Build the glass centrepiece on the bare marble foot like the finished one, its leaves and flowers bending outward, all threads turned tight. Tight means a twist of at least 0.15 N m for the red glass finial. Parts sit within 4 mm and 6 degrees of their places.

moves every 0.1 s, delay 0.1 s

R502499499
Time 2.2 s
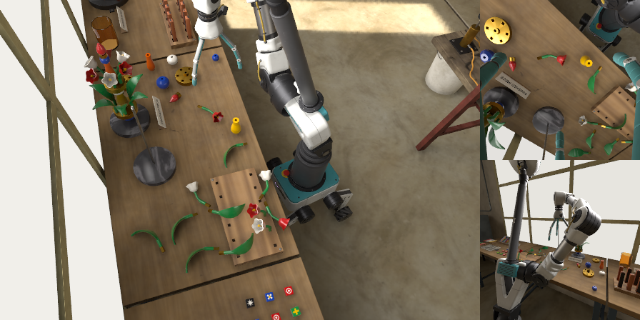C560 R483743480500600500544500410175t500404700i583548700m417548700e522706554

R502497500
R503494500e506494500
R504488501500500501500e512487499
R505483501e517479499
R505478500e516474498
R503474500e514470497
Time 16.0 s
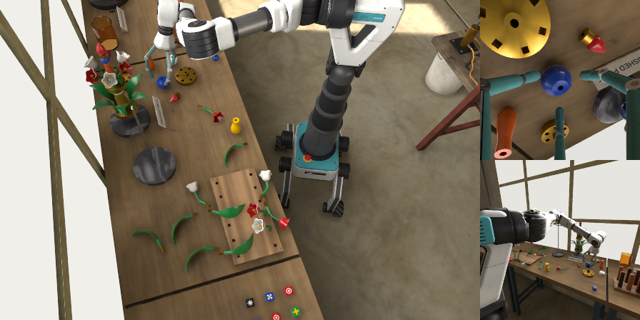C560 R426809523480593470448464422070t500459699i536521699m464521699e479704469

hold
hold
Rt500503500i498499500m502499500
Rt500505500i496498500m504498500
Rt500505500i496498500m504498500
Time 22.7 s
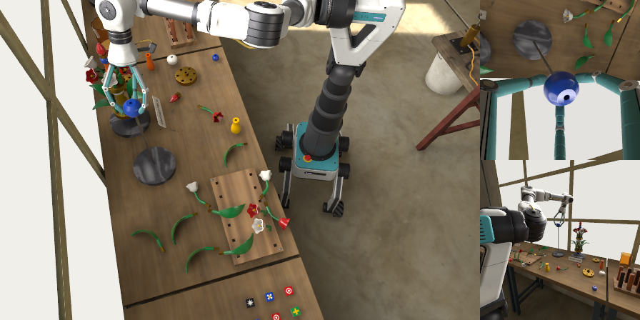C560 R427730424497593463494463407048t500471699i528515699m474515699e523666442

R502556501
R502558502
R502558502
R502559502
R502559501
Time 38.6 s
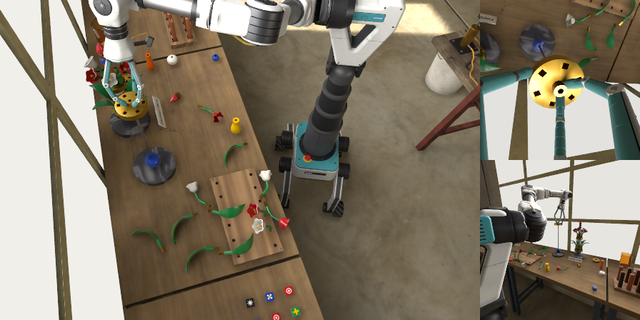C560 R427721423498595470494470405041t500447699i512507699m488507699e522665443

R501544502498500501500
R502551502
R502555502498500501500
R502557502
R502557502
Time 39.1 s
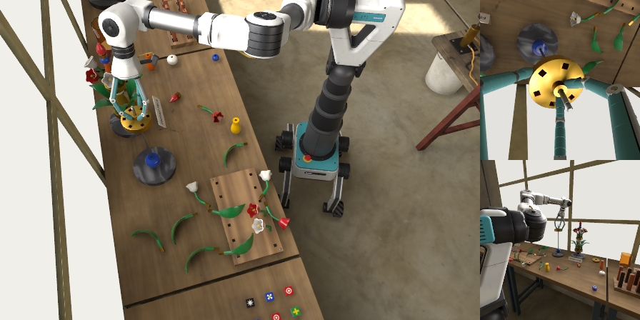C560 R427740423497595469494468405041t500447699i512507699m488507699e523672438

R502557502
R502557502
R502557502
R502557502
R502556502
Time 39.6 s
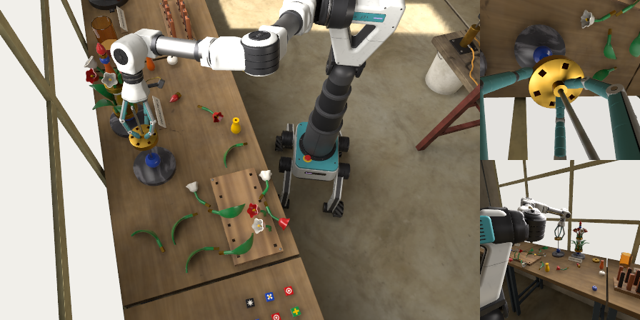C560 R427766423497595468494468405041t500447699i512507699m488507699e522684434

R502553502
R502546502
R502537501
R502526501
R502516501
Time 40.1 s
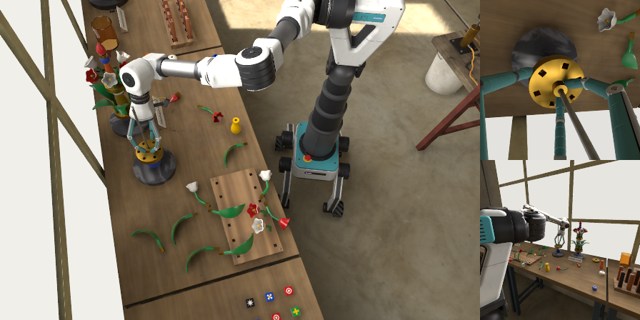C560 R427789423497595468494468405041t500447699i512507699m488507699e519695432

hold
R502502502t499513499i484491494m516492494
Rt500504500i494497498m505497498
Rt500499500i501500500m499500500
Ri501500500m499501500
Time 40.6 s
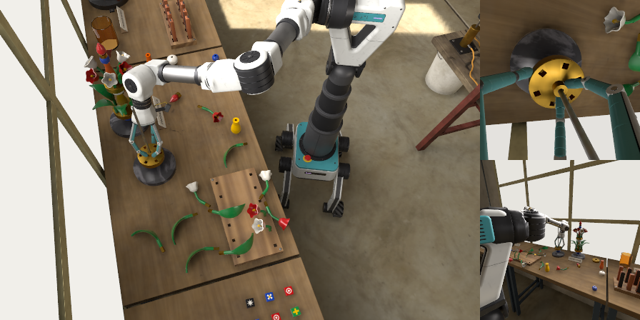C560 R427794423497595468494468406041t500447699i512507700m488508699e519698432

R501498501t500498500i502501500m499501500
Rt500498500m499501500
Rt500494500i506503499m494503499
Rt500490500i515508499m485509499
Rt500486500i524513500m476514500
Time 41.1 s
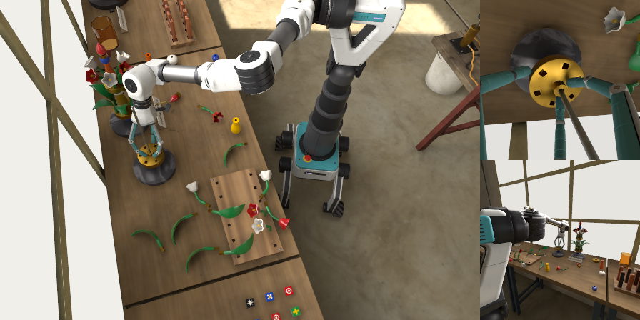C560 R427794423497595468494468406053t500441699i517510699m483510699e519698432

Rt500484500i529517500m471517500
Rt500483500i527515500m474515500
Ri518511500m482510500
Rt500496500
Rt500501500i503502500
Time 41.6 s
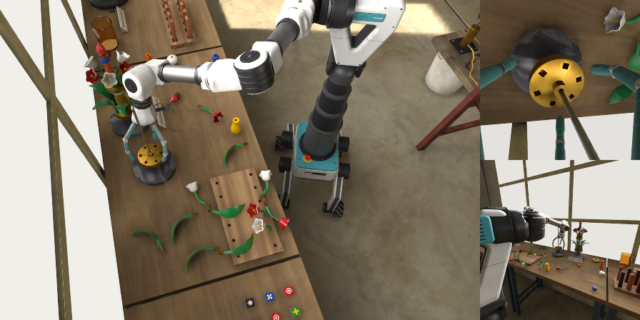C560 R427794423497595468494468406122t500419699i553530700m448531699e518698432

Rt500504500
Rt500504500
Rt500504500
Rt500504500
Rt500504500
Rt500505500
Rt500505500
Rt500505500
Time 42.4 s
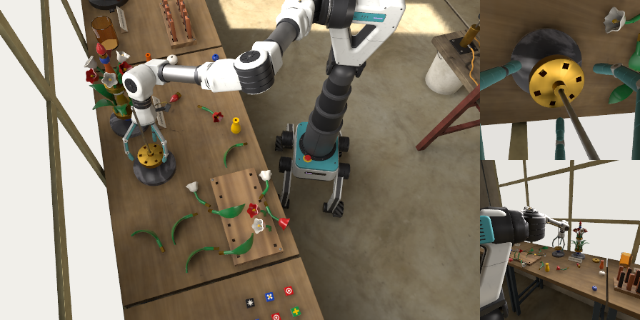C560 R427794423497595468494468406121t500428699i555532700m445532700e518698432

Rt500504500
Rt500504500
Rt500504500
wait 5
R501498500
hold
hold
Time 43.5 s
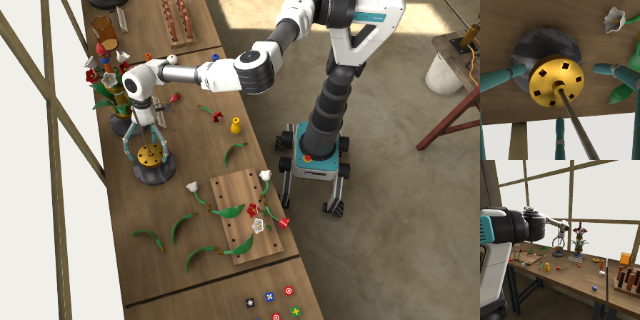C560 R427794423497595468494468406116t500435699i555532700m445532700e518698432

hold
R502488503
R502477507
R503470518499500500500
R506471530500498500500t500504500i498499500m502498500
R515475540502488501500t500509500i493496500m507496500
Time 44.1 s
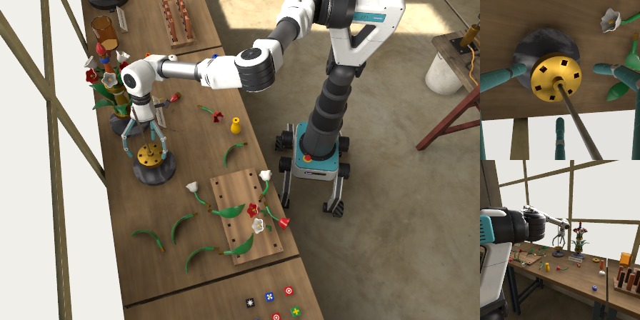C560 R427788425497595468494468406116t500436699i555532700m445532700e519695433

R528480543505476502500t500513500i490494500m510494500
R542486540507467503500t500513500i490494500m510494500
R553492535508462503500t500512500i490494500m510494500
R559497530507461502500t500512500i490494500m510494500e525496490
R562501527506460501500t500512500i490494500m510494500e528495490
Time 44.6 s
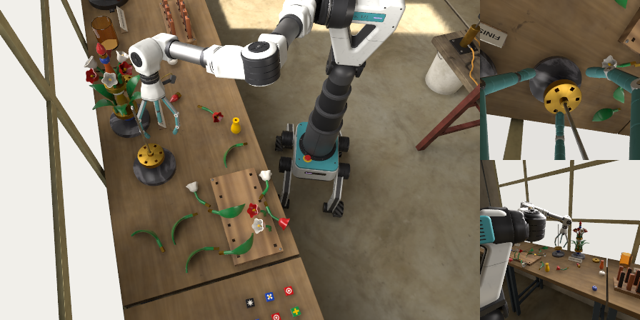C560 R437781440502596473521473406089t500451699i545526700m455526700e524690431

R564503525505460499500t500510500i490494500m510494500
R565505524505459498500t500505500i496497500m504498500
R565507522504459497500t500502500i495497500m505498500
R564509521502459497500t500503500i496498499m504498499
R563511520501460496500t500509499i489494498m511493498
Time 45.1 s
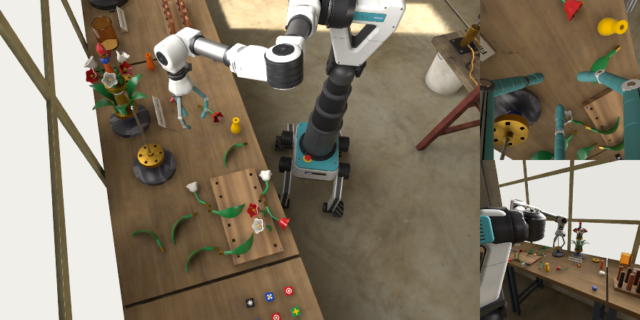C560 R467783453515598487574480436059t500465699i532518700m468519700e539687427

R562513519500460494500t500501500i498499500m502499500
R560515518500460493500t500497501i502501501m498501501
R557518516499460492500t500495501i505503501
R549521514498462492500
R538522510497467492500
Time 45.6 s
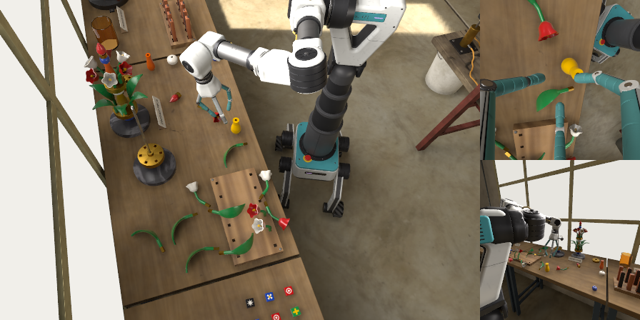C560 R491788461526597498595474482052t500467700i528516700m472516699e554688424

R523516507498478495500
R511508504499489497500
hold
hold
hold
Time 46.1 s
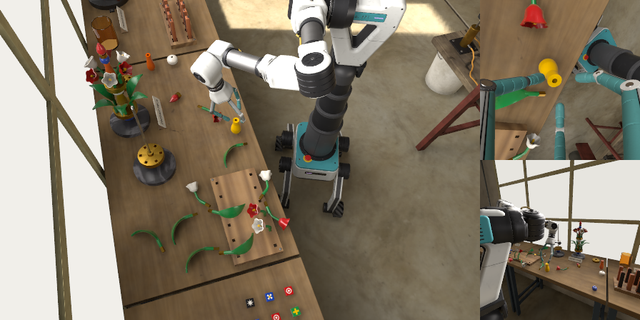C560 R504795465533594506593467518055t500466700i529517699m471517700e558691423

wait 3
R501499500
hold
hold
R500509501
R499519500e491511498
R499529501500499500500
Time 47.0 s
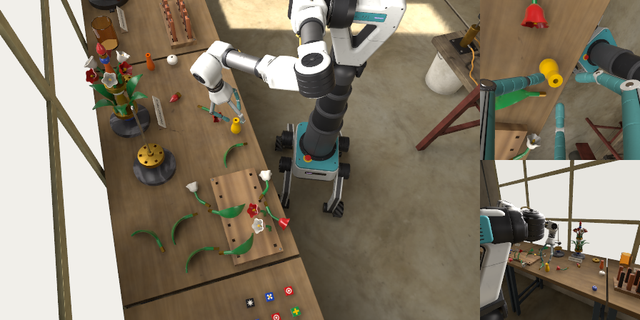C560 R504797464533594506593467518055t500466700i529517699m471517700e557691423

R500531500
R501532501
R501530500
R501526501
R501520501
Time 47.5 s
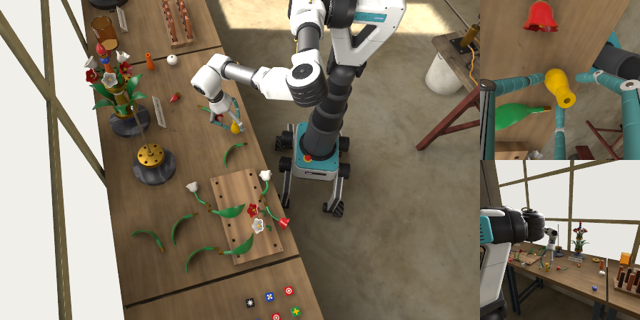C560 R503810464533594507592466518055t500466700i529517699m471517700e554699422

R501512501
hold
hold
Rt500503500i498499500m503498500
Rt500506500i496498500m505497500
hold
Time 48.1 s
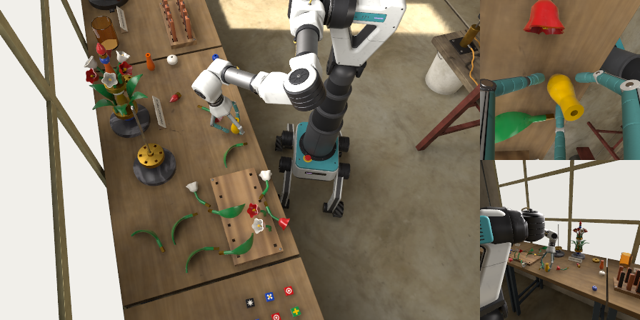C560 R503815464533594507592466518055t500466700i529517699m471517700e553703422

Rt500506500i496497500m505497500
Rt500506500i496497500m505497500
Rt500506500i496497500
Rt500500499i496498500m505497500
Ri495498500m501500500
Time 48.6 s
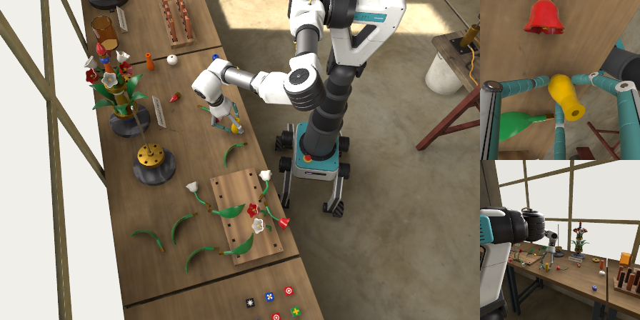C560 R503815464533594507592466518038t500475700i523513699m478513700e553703422

Rt500505499i496498499m505497499
Rt500511498i490495497m510495497
Rm511494496
Ri489494496
Ri489493496
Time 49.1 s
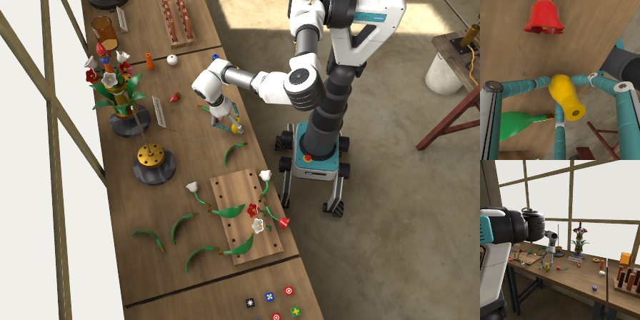C560 R503815464533594507592466518035t500478699i522513700m480512700e553703422

hold
hold
R500486499500503501500
R497473497500507502500
R491457491501514504500i490494497m511496497
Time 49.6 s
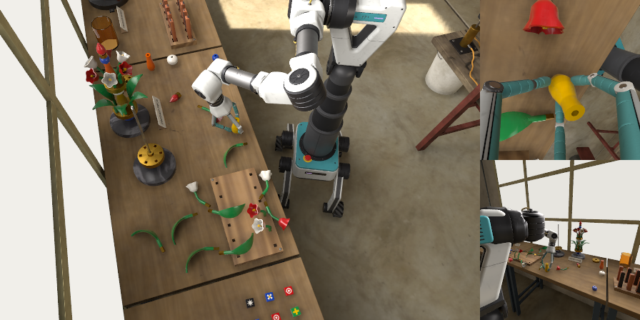C560 R503815464533594507592466518034t500478699i521513699m480511699e553703422

R483447485502520505500
R476440478502524505500t500509497i488493496m512495496
R471437475502525505500t500510497i486492496m513493496
R468436474501526505500t500511497i485492495m515492495
R465437474501526505500
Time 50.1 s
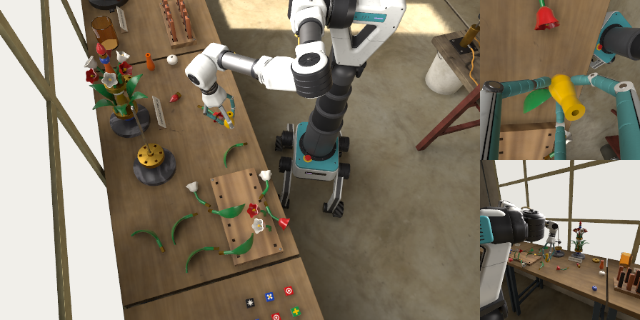C560 R495793457527596500596473491034t500478699i522513699m480512699e556690423

R464437474501526504500m515493495
R463438475500526503500e485476509
R462438476500526503500e481477510
R461439477499526503500i486493496
R460439478499527502500
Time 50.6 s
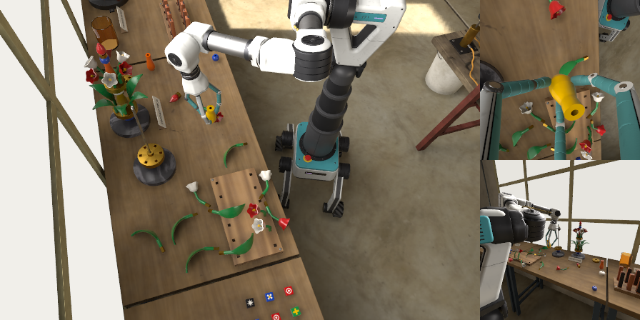C560 R479767445520598492587479455033t500479699i522513699m480512699e553678427

R459440479498527502500
R457441480498528501500
R456441481497528501500
R455442481497529501500e465485516
R454443482496529501500i485492495m515494495e465474524
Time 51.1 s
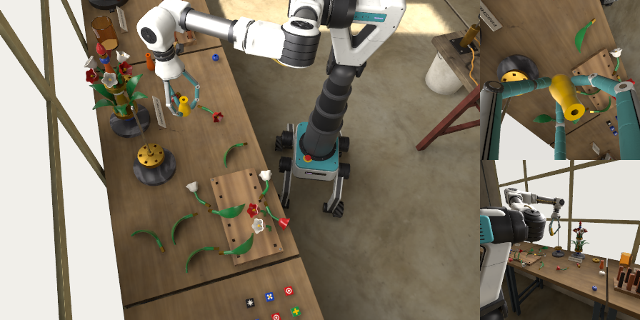C560 R460742435513598484563480425033t500479699i522513699m481512699e543671432

R452445483495531500500e462474527
R451447485494532499500e458480528
R451455488494534498500e457491524
R454466490494533498500
R465484494494529498500
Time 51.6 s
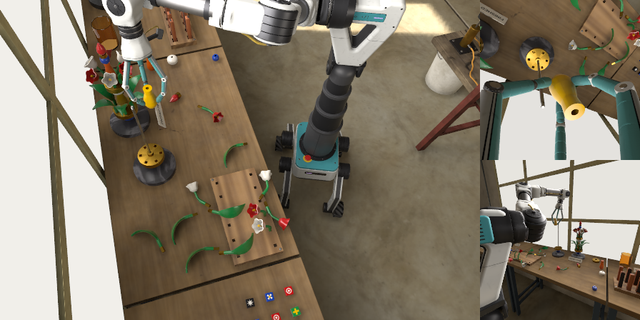C560 R438720427504597475523474406033t500479699i522513699m481512699e528662442

R478499497494522499500i485493496m515494496
R490505500496513499500
R498503500498506500500
hold
hold
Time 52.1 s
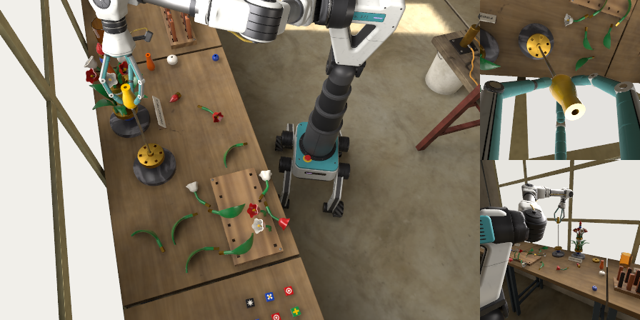C560 R427718424498595468495468405033t500479699i522513700m481513699e521663444

hold
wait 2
R503498501
hold
Ri484494495m515495495
R502498502
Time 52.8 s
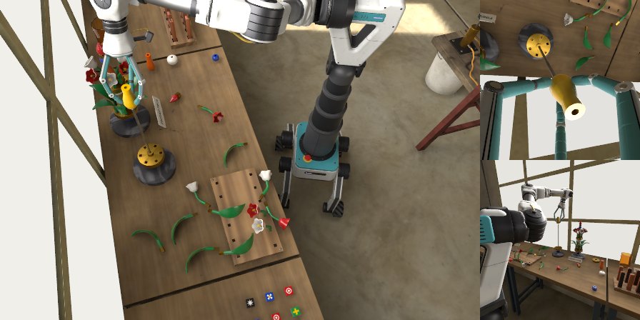C560 R427718424498595468494468405033t500479699i522513700m481513699e522663444

hold
hold
R500501502501500499500
R499503503503500499500
R499506502503500499500
R500507502
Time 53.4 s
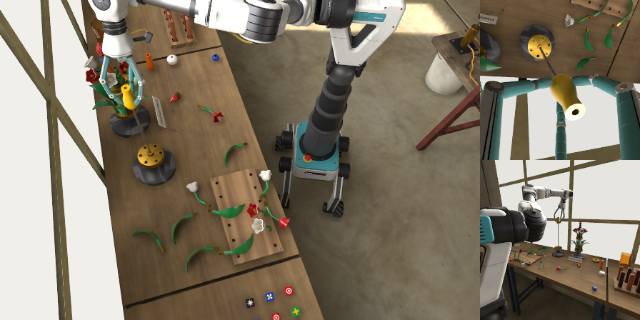C560 R427719424499595470494470405033t500480699i522514700m481513699e521664444

R501508502
R502507502
Rt501508498m515495496
R502501501
hold
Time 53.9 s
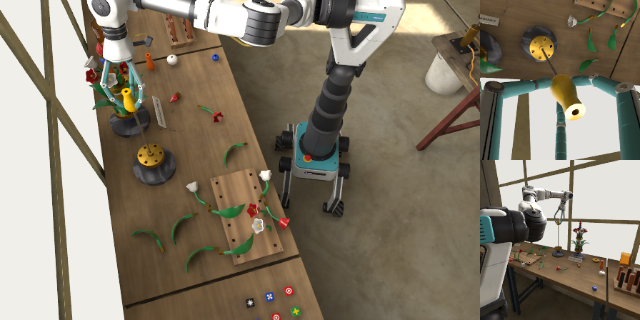C560 R427722425499596471494471405033t500480699i522514700m481513699e521666443

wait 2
R502508501
R502520501
R502535501
R501546501
R502553501
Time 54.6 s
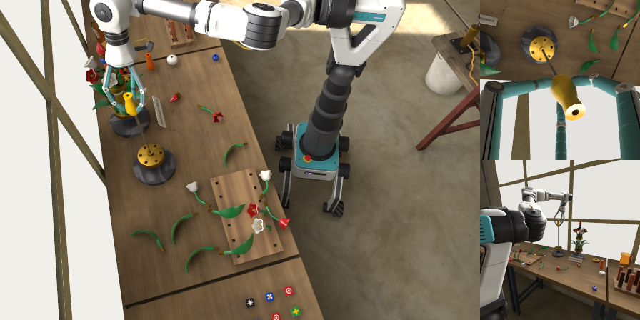C560 R427728425499596471494471405033t500480699i522514700m481514699e521668441

R502557502
R502558502
R502559502
R501559502t501507498i483494495m515494496
R502558501
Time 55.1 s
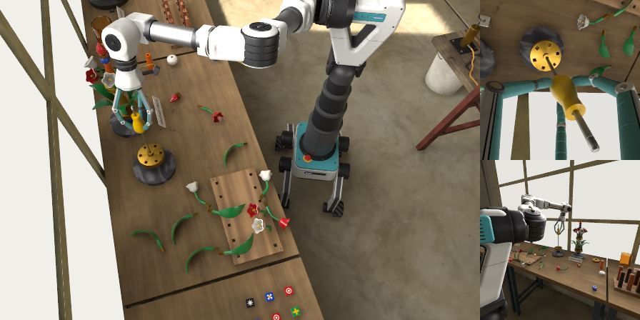C560 R427753425499596471494471405033t500480699i522514700m481514699e521679436

R502557502
R502555501
R502549502
R501541502
R501528502
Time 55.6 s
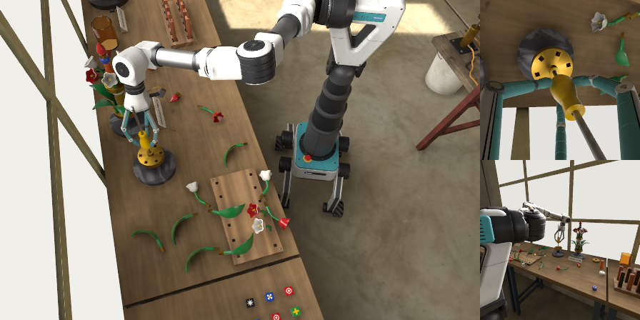C560 R427778425499596471494471405033t500480698i521515700m481513700e519691433

R502517501
R502507501
R502502501t501505499i488495497m512496497
Rt500502500i496498499m504499499
Rt500499500i501500500m499500500
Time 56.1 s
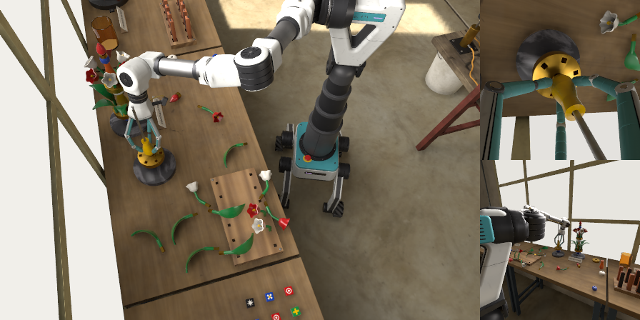C560 R427787425499596471494471405033t500480698i521515700m481513700e518695433

Rt500499500i501501500m499501500
Rt500498500i501501500m498501500
Rt500498500i502501500
Rt500493500i505502500m495503500
Rt500488501i509504500m491504500
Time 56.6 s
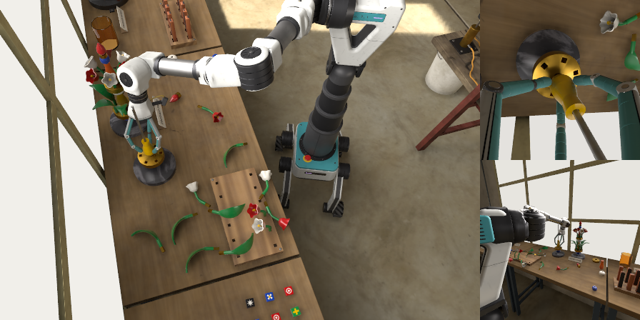C560 R427787425499596471494471405039t500478699i524516700m478515700e518695433

Rt500489501i506502500
Rt500493500
Rt500497500i500499500
hold
hold
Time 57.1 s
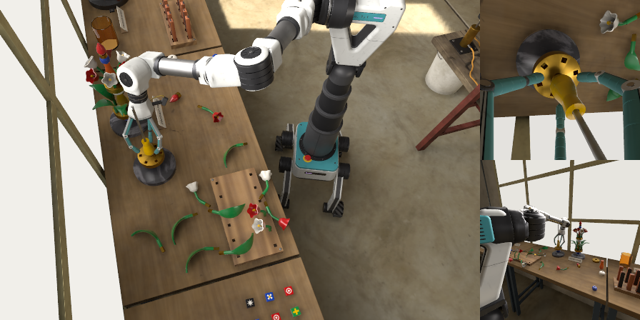C560 R427787425499596471494471405059t500464700i531518700m469518700e518695433

Rm500499500
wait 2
R501488503
R502478507
R502470519
R504470533500502500500t500499500i501500500m498501500
R510471549501509499500
R517472560501519498500
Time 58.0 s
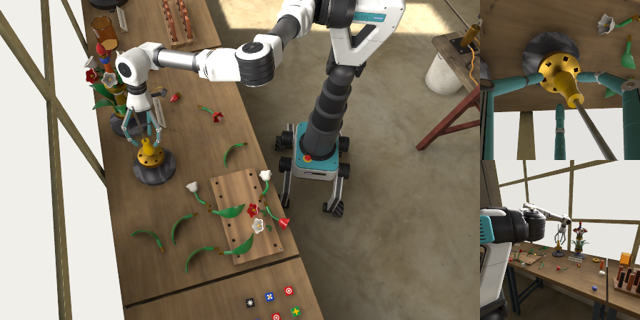C560 R427779430499596471493471405059t500464700i531518700m469518700e519691434

R525475567501527497500t500499500
R529479571501531497500
R530485574502532497500
R529490575502533497500
R528495575502535497500
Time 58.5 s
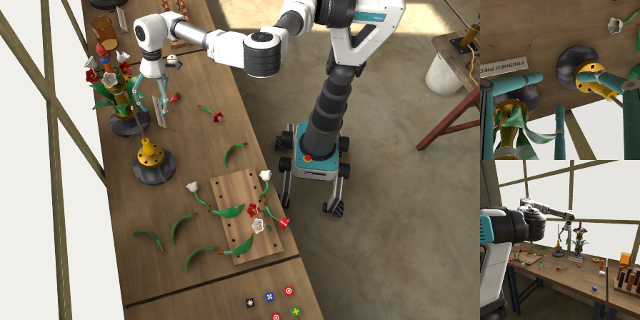C560 R435769457491596474459472413061t500463700i532518700m468519700e523683434

R526498575502536497500
R522502576502537497500
R519506576502538498500
R514511577502539498500
R511515577502539499500
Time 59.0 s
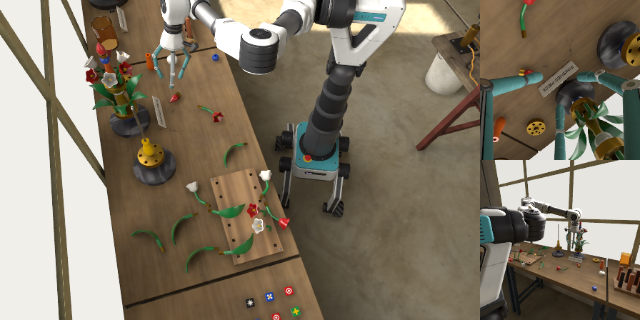C560 R445769490483597482419476446061t500463700i532518700m468519700e519682436

R506519576502540500500
R501523574503540500500
R496527571503541501500
R491530569503541501500
R486534566503541502500
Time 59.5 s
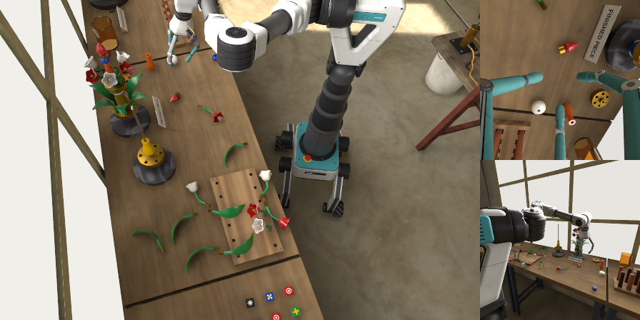C560 R446778523478597497403478500061t500463700i532518700m468519700e504689444

R482538562503540503500
R479541556504540504500
R478541549504538505500
R480539537504535505500
R484534526503529504500
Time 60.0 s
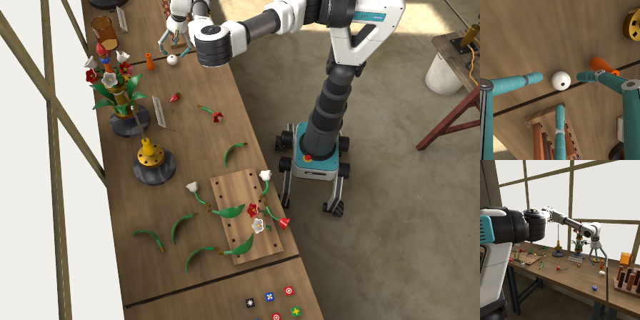C560 R438795550478596515420473553061t500463700i532518700m467519700e489698457

R491522513502519503500
R496510506
hold
hold
hold
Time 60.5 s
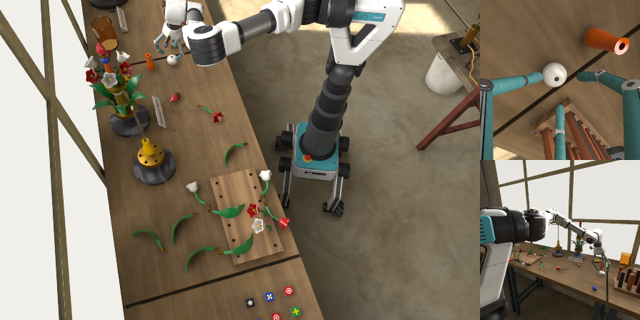C560 R434804557479595523438469572061t500463700i532518700m468519700e485702461

R501511501501500500500
R500523500
R500531500
R500529501
R501519501
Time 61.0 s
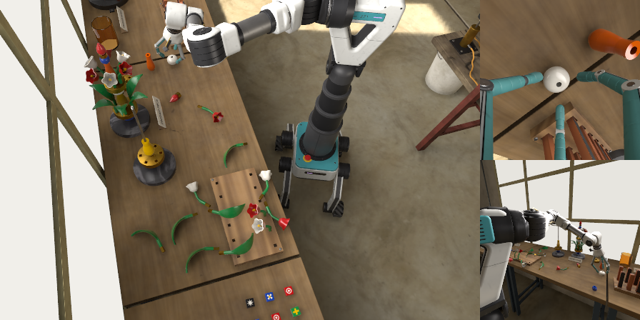C560 R433810557479595524438468572061t500463700i532518700m468519700e484705462

hold
hold
Rt500502500i497498500m503498500
Rt500505500i495497500m505497500
hold
